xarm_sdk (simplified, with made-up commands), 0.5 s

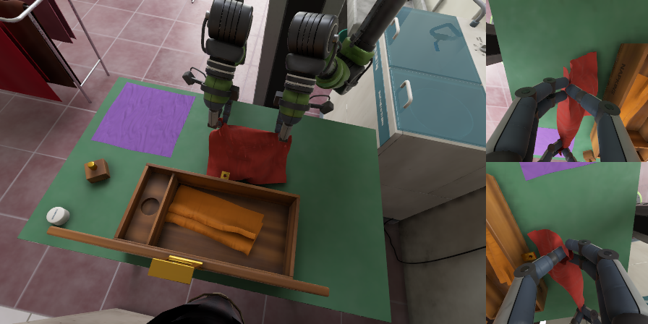R 452 -169 141, -3 0 -100, -99 12 3, 0, tips 0 -8 145, 12 6 145, -12 6 145. L 451 -4 145, -3 0 -100, 100 1 -3, 0, tips 0 7 144, 12 -6 145, -12 -6 145. Base. Camera 833 -68 651, -48 -3 -88, -20 98 8
right.set_servo_cartesian([452.3, -169.2, 140.6, 178.4, 0.0, -96.8])
right.set_gripper_position(0)
right.move_thumb(0.0, -7.9, 144.5)
right.move_index(11.5, 6.0, 144.8)
right.move_middle(-11.5, 6.2, 145.0)
left.set_servo_cartesian([450.7, -4.1, 145.5, -178.2, 0.1, 90.5])
left.set_gripper_position(0)
left.move_thumb(0.0, 7.4, 144.1)
left.move_index(11.5, -6.0, 144.5)
left.move_middle(-11.5, -5.7, 144.8)
base.move(0.0, 0.0, 0.0)

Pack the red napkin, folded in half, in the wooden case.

right.set_servo_cartesian([379.4, -170.6, 87.3, 170.4, -0.8, -94.3])
right.move_thumb(0.0, -6.0, 143.9)
right.move_index(11.5, 4.5, 144.2)
right.move_middle(-11.5, 4.4, 144.3)
left.set_servo_cartesian([378.3, -4.9, 93.2, -170.5, -0.2, 90.5])
left.move_thumb(0.0, 6.2, 143.7)
left.move_index(11.5, -4.6, 144.0)
left.move_middle(-11.5, -4.5, 144.4)
base.move(0.1, -0.1, 0.0)
